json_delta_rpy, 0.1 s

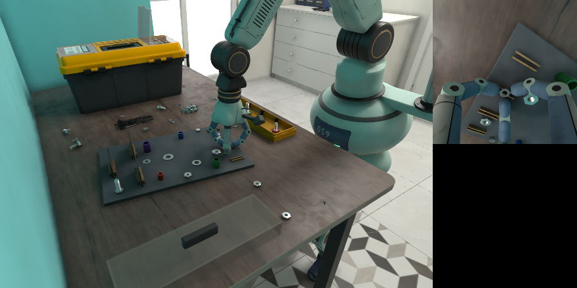R 438 -43 16, 0 0 -100, 98 -19 0, 21, tips 0 -18 133, 16 10 133, -16 9 133. Base. Camera 835 505 453, -46 -71 -53, -83 55 -1

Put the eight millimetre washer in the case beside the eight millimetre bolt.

{"arm": {"grip": 0.09, "thumb": {"thumb_x": 0.0, "thumb_y": 1.9, "thumb_z": 0.0}, "index": {"index_x": -1.4, "index_y": -1.1, "index_z": 0.1}, "middle": {"middle_x": 1.5, "middle_y": -0.6, "middle_z": 0.1}}}
